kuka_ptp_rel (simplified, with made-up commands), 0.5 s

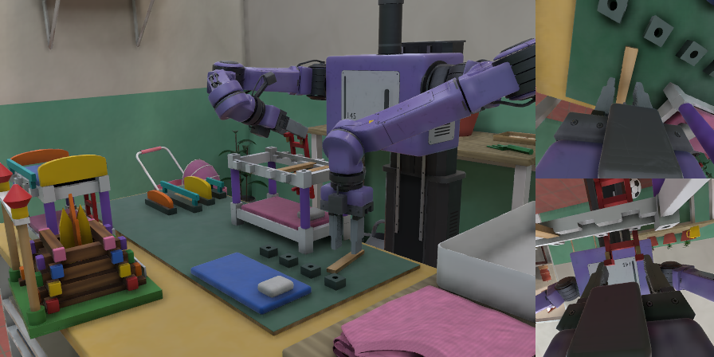R joints 96 25 81 88 34 -148 130, 338 -65 240, -90 -2 -44, 2 -100 0, 64. L joints 112 54 51 116 -65 -78 94, 447 231 49, 0 0 -100, 27 -96 0, 35. Torso joints 682. Base. Camera 1152 918 440, -58 -78 -25, -80 60 -3

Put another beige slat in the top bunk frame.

R: PTP_REL {A1 -0.24, A2 -0.25, A3 0.18, A4 -0.19, A5 -1.37, A6 0.31, A7 -0.34}
R: GRIP(54.6)
L: PTP_REL {A1 -0.68, A2 -0.18, A3 -0.12, A4 -0.38, A5 -0.62, A6 0.66, A7 -0.28}
